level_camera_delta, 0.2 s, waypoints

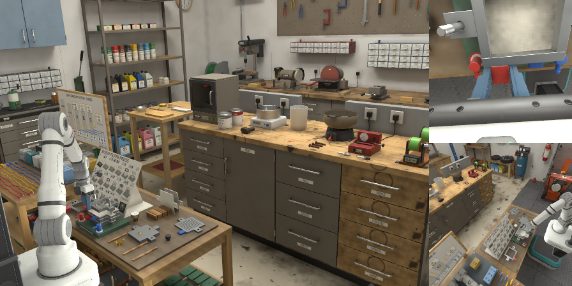R -668 829 1750, 0 100 0, 72 0 -69, 25. Base. Camera 954, -1 29 96, 100 5 0

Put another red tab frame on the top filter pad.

R501519499501500499475 B500500500
